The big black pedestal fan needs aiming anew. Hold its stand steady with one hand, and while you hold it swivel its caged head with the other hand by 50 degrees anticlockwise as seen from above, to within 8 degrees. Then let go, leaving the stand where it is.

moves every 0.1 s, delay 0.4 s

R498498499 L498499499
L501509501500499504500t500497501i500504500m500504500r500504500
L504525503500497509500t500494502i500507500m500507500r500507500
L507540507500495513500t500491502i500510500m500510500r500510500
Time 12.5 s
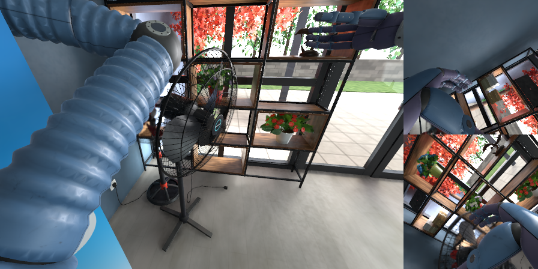C530 R572491363413494549548516586116t515473639i523611642m506611642r489611637e672588285 L368469385551486585583482447116t515527639i523389642m506389642r489388637e476503350

L508547509500494516500t500494502i500505500m500504500r500505500
L507550509500493518500t500485504i500510501m500506500r500504500
R498498498 L505550507499494518500t500499500i500502500m500502500
L502551506498494517500t500495501i500503500
L501551507498494517500t500506498i500497499
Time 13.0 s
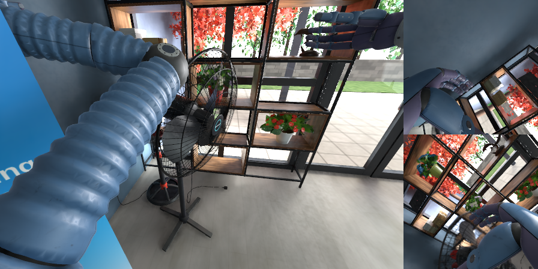C529 R572491363413494549548516586116t515473639i523611642m506611642r489611637e671588285 L370482387548493588588495452107t515519641i523398642m506397642r490397637e479513354

L499551508498494517500
L498551508497493517500i500498500
L495551508496493517500
L493551507496494516500
L490551507496495515500
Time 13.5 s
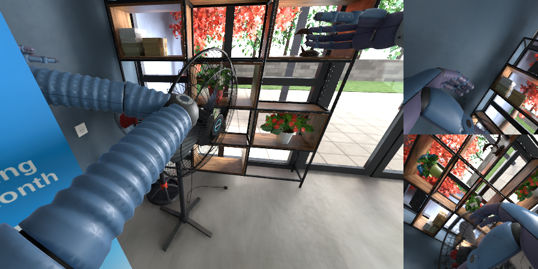C530 R572491363413494549548516586116t515473639i523611642m506611642r489611637e671588285 L372510392536510593590524462099t515515642i523401642m506400642r490399637e485545360

L488550508495495515500
L485550508494494514500
L484549509494495513500
L483549509493496512500
L482548510492496510500
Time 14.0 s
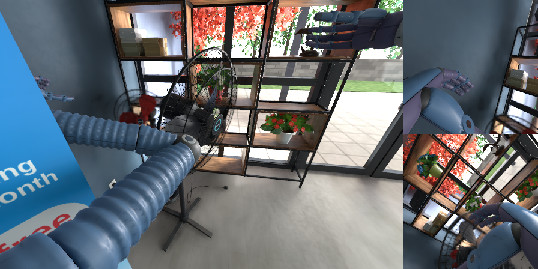C530 R572491363413494549548516586116t515473639i523611642m506611642r489611637e671588285 L368542397518528594581550470102t515517641i523400642m506400642r490399637e485586358

L482548511492497508500
L483548513491499507500
L485548515491500505500
L488548518491501503500
L493548520490502502500
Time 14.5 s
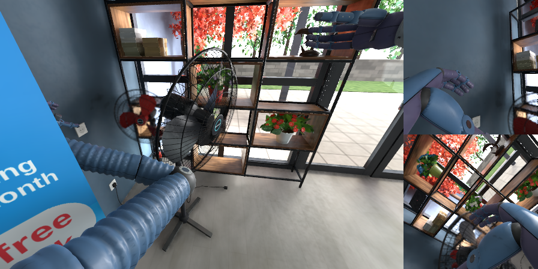C530 R572491363413494549548516586116t515473639i523611642m506611642r489611637e671588285 L358569403504543590572562468102t515517641i523400642m506400642r490399637e481613351

L498547521490503500500
L503546523491505498500
L508545524491506497500
L512543524492506496500
L517542524493506495500
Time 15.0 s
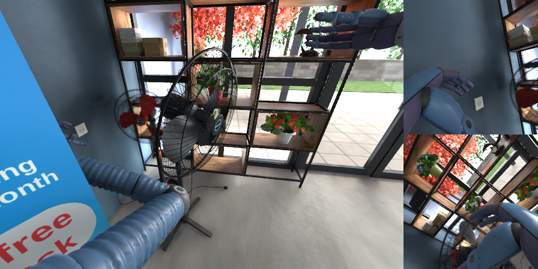C530 R572491363413494549548516586116t515473639i523611642m506611642r489611637e672588285 L354594411502557582567560457102t515517641i523400642m506400642r490399637e476627345

L520541525493507494500
L523540525493507494500
L525539525494507495500
L527537525495507495500
L528536524495507494500
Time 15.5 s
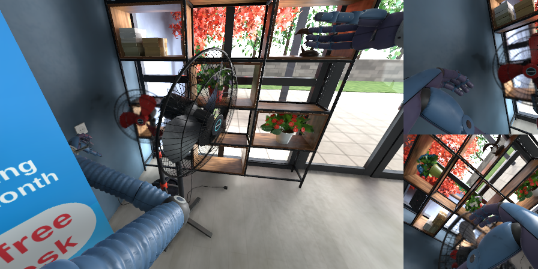C530 R572491363413494549548516586116t515473639i523611642m506611642r489611637e672588285 L363621426517569571565546439102t515517641i523400642m506400642r490399637e476635339

L529535524495507494500
L530535524496508494500
L531535523496507494500
L532534523497507494500
L533533523497507495500
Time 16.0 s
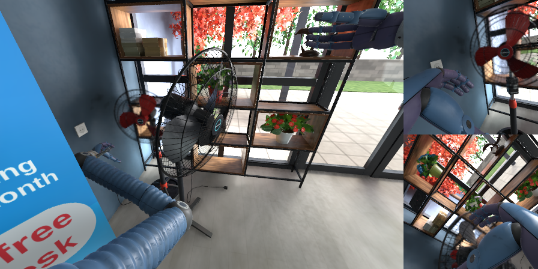C530 R572491363413494549548516586116t515473639i523611642m506611642r489611637e671588285 L377640437532573561561534428102t515517641i523400642m506400642r490399637e478638336

R490498499498501499500 L533533523497507495500
R475498499494503497500 L534533522497507494500
R463499500490506496500 L534533522497506494500
R456501501489508495500 L535533522497506495500
R456503503488510494500 L536532522498507495500
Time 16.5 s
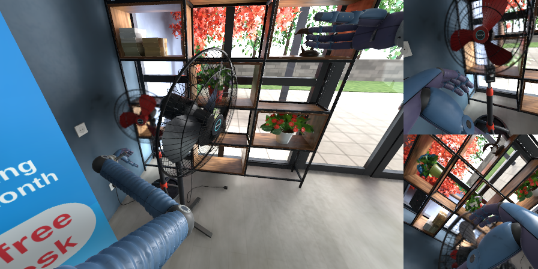C530 R570491363413495550549516586116t515473639i523611642m506611642r489612637e671587286 L397661451548572549552522417102t515517641i523400642m506400642r490399637e480640334

R458506504488511494500 L536531521498507495500
R460509506489511494500 L536531521498506495500
R462511507490512493500 L537530521498506495500
R463512508491512493500 L537530521498506495500
R463513508491513494500 L537530520498506495500
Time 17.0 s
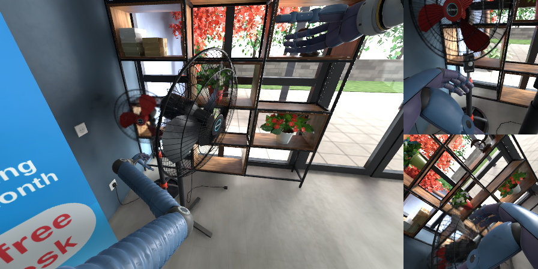C530 R551494366422513562563528573116t515473639i523611642m506611642r489612637e660568305 L418679462561569538543512410102t515517641i523400642m506400642r490399637e479641333

R466513508492513495500 L535528518499505495500
R471511507494511495500 L530523515499504496500
R481507504496507496500 L519514510499503497500
R492502500 L509504504
hold
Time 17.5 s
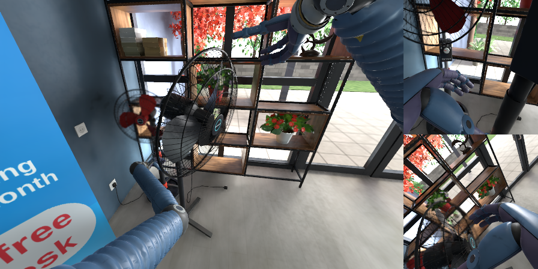C530 R533503371441532574580531551116t515473639i523611642m506611642r489612637e641551322 L439696473571565528533505406102t515517641i523400642m506400642r490399637e474641335

L501497498
hold
R493503501498503499500t500503501i500496500m500496500r500496500 L506503502500501500500t500496500i500504500m500504500r500504500
R481509504496508498500t500504501i500498500m500499500r500495500 L517511507500502498500t500495502i500507500m500507500r500507500
R469513507495513496500t500513504i500493501m500496500 L524518511500503497500t500492501i500510500m500510500r500510500
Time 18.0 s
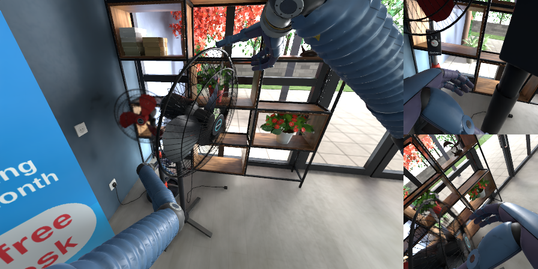C530 R529505372446537576584530545116t515473639i523611642m506611642r489612637e636547326 L445700475573563526531503405102t515517641i523400642m506400642r490399637e472640336

R463515508494516495500t500500501i500498500r500499500 L525519511499503497500t500490500i500510500m500511500r500511500
R461516508493517495500t500499500 L522516509499503498500t500493499i500511500m500511500r500511500
R461517508492517495500 L519513507500503498500t500495499i500511500m500511500r500511500
R462517508493518496500 L514509505t499495500i500511500m500511500r500511500
R461517507494518496500 L510506503i500511500m500511500r500511500
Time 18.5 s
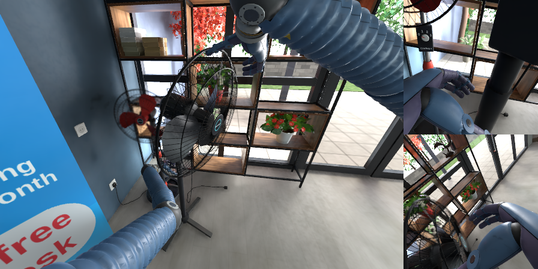C530 R520510375459543581591529531111t515481641i523606643m506608642r489607637e632532325 L452706478576561523527502404087t515510643i523408642m506409642r490408637e468640337

R461516507494518496500 L507502500500500500500t500496499i500511500m500511500r500511500
R461515507494518497500 L505500500t501500501i500511500m500511500r500511500
R461515508494518498500 Li500511500m500511500r500511500
R461516509495518498500 Lt501501500i500511500m500511500r500511500
R464517510495518498500 Lt500496501i500501499m500499499r500505500
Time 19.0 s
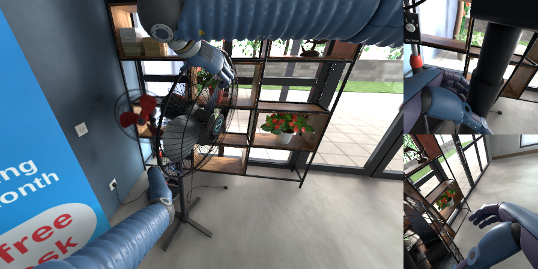C530 R500522382494555583597522493114t515477640i523606642m506607642r489607637e598486320 L461712482578559520524501403066t514509641i523428642m506428642r490427637e462638341

R467518512495518499500 L502497499t500483504i499503497m500500498r500502499
R475519515496515500500 Lt501471506i499507496m500503497r500503499
R487520517498511500500 Lt501467507i498511496m500506498r500505498
R498517516499506500500 Lt501469505r500505498
R503512513499503500500
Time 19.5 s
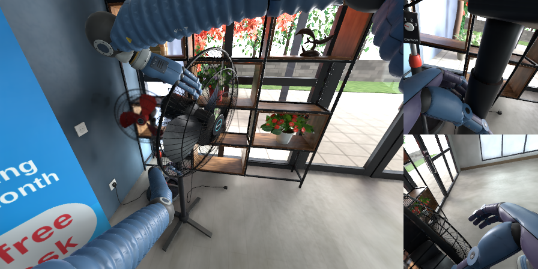C530 R482532387524563574589516458114t515477640i523606642m506606642r490607637e558475316 L462712482578559520524501403060t514512641i523438641m506436641r490437638e463638341

R504506507 Lt501473503
Lr500505498
R500499499
hold
Rt500501500
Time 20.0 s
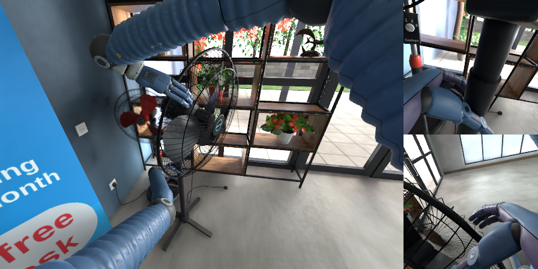C530 R479541395533565569583515447114t515477640i523606642m506606642r490607637e547480319 L462712482578559521524502403052t514505643i522440640m506436641r489436638e464638340

R501499500t500504501i500499500m500496500r500496500
R501499500501499501500t500508501m500493500r500493500 L501498501
R501499500t500510502m500499500r500490500
Rt500509502r500489500
Rt500512500r500489500
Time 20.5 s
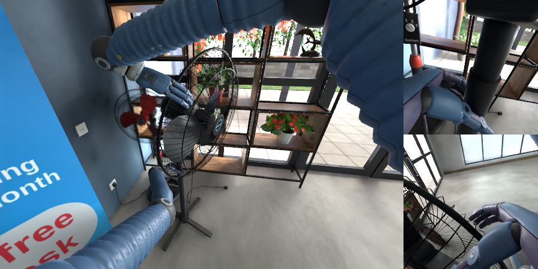C530 R479541395533565569583515447114t515478640i523607642m506606642r490606637e547480320 L462712482578559521524502403051t513504644i522440640m506436642r489436638e464638340

Rt500509500r500500501
R504500501501499500500t500508503i500494501m500497500r500504500
R510500502501497500500
R519500505500494500500
R528499507500492501500
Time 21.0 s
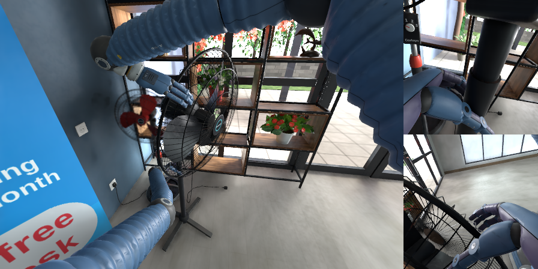C530 R479541395532565569584515447102t515490643i523608642m506606642r490597637e547480320 L462712482578559521524502403051t513504644i522440640m506436642r489436638e463638341

R537499511500489501500r500499500
R543500515500486500500
R547500519500485500500
R548500523500484500500
R546500526500484500500
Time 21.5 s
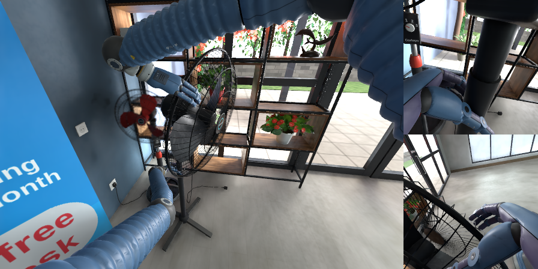C530 R489541398524564573589515457102t514490644i523607642m506606641r490600637e560477319 L462712482578559521525502403051t513504644i522440640m506436642r489436638e464638341

R544500528500484500500
R543500530500484500500
R541500533500484500500
R539500535501484500500
R537500537501484500500
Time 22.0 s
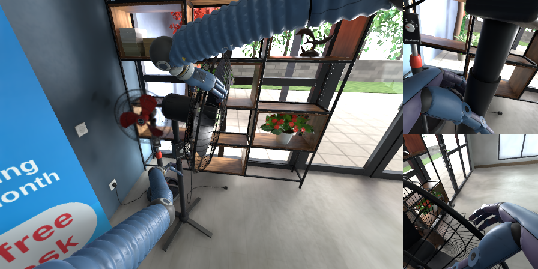C529 R510541410502564576598515484102t514490644i523607642m506606641r490600637e588477316 L461712482578559521525502403051t513504644i522440640m506436642r489436638e462638341

R533500537500484500500
R529500536500486500500
R523500532501488500500
R518500526501490500500
R512500519500492500500
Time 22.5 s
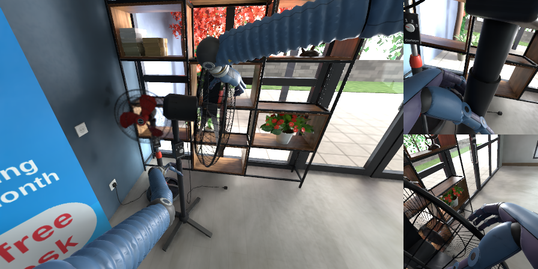C530 R529541428480564574598515513100t514491644i524607642m506606642r490600637e611484313 L461712482578559521525502403051t513504644i522440640m506436642r489436638e462638341

R508499514500495500500t500504500
R504499508501497500500t500505500
hold
hold
hold
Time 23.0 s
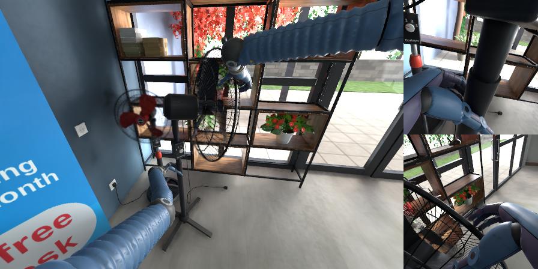C530 R537541440469565570595515529097t515492644i524605642m506604642r490600637e619490313 L461712482578559521525502403051t513504644i522440640m506436642r489436638e462638340

Rt500501501 Lt502480503i500507497m500505498r501503499
R500499499i500499500 L500497501t501493501i500502499m500502499r500501500
R501498498t500500498i500501500m500501500 Lt500500501i500499500m500499500r500499500
R501497497t500500498r500501500 L499496501t500500502
R502495496t500499498i500502500m500502500r500502500 L498495500t500498501i500499500m500499500r500499500
R503492492t500498500i500502500m500502500 L495494498t500500499i500499500m500498500r500498500
R504488488t500489500i500504500m500505500r500506500 L493492497i500497500m500497500r500497500
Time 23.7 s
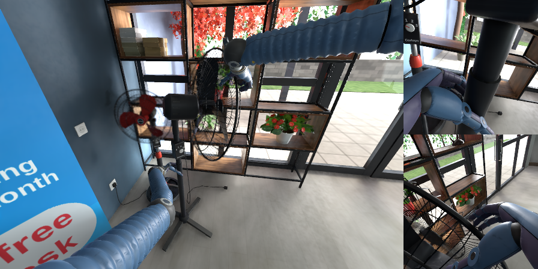C530 R538541441467564570594515530097t515493644i524605642m506604642r490600637e621491313 L461712482578559521524501403054t513506643i522439640m506435642r489435638e462638340

R507483483t500486498i500504500m500505500r500508500 L489489496t501507498i500490501m500491500r500492500
R510480479t500486497m500504500r500509500 L485486495t502509499i500480501m500485500r500488500
R512476475t500490497r500506500 L478482493t502517496i501476501m500482500r500483500
R513473472i499500500 L474478492t501515497i501476501m500481501r501484501
R513472471t500497499 L469474491i501480500m500480500r501482501
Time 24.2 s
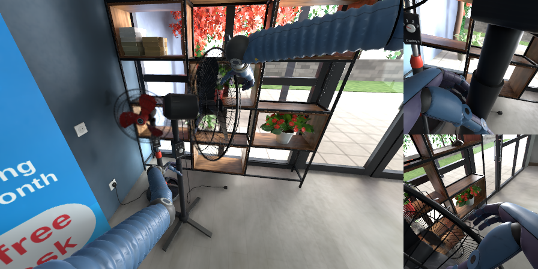C530 R539538437467564570594515530107t515486643i524609642m506608642r489604637e624489308 L459710481578559520524501403059t513508643i522436641m506432642r489432638e463638340

R513473472 L467473490i500484500m500482500r500481500
R511476474 L468474491i500487500m500485500r500481499
R509479478 L471476492i500489500m500488500r500485498
R507484484 L477481494m500493500r500491499
R504489489 L484487495
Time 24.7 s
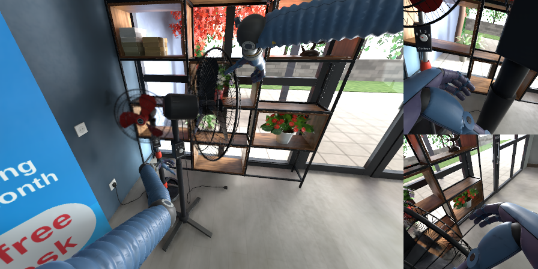C530 R545525424467564570594515530116t515474639i523611642m506611642r489612637e633484297 L445700478578559520524501403109t515526639i523402642m506404642r490407639e463639339

R502494494 L493493497
L498496499
hold
hold
R500498498
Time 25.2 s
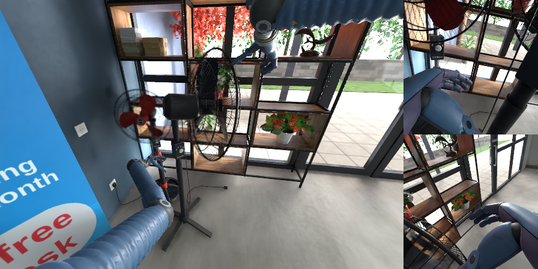C530 R549517416467564570594515530116t515473639i523611642m506611642r489612637e637482292 L433691475578559520524501403116t515527639i523389642m506389642r490388637e461639340

hold
hold
hold
hold
hold
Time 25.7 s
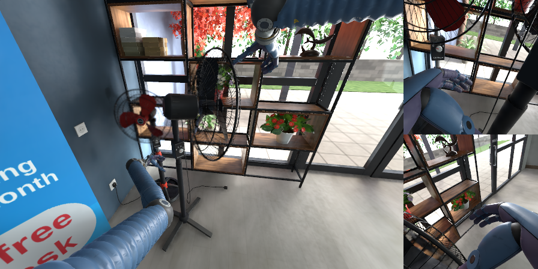C530 R550517415467564570594515530116t515473639i523611642m506611642r489612637e637482291 L433691475578559520524501403116t515527639i523389642m506389642r490388637e460639340

hold
hold
hold
hold
hold
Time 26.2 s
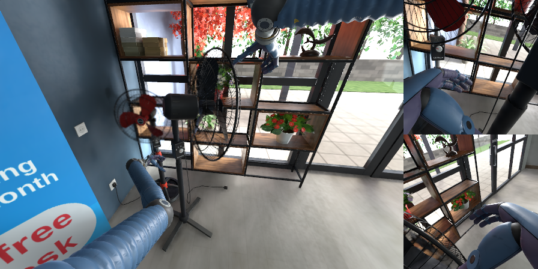C530 R550517415467564570594515530116t515473639i523611642m506611642r489612637e637482291 L433691475578559520524501403116t515527639i523389642m506389642r490388637e460639340

done
